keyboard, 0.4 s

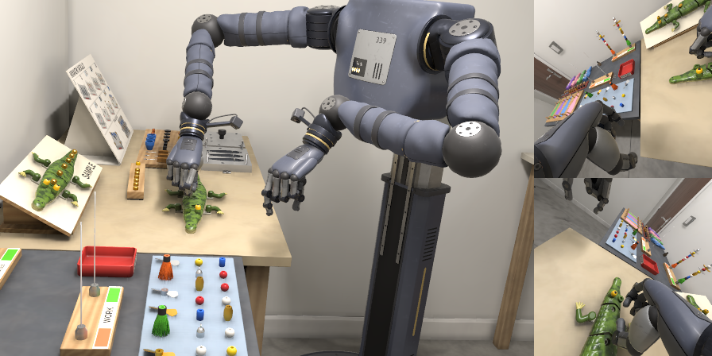R -140 480 1372, 0 100 -4, -8 -4 -100, 11, tips 18 29 107, 17 65 108, 6 43 73, -10 40 65, -21 39 59. L 70 424 1189, 0 100 0, 81 0 59, 34, tips 15 -13 124, 15 -80 125, 6 -43 74, -10 -41 66, -21 -39 60. Base. Camera 527, 3 29 96, 100 -9 0

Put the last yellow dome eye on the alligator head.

R> a52 f1 w88 e22 z2 thumb 0 0 -1 ring 0 0 1 little 0 0 1
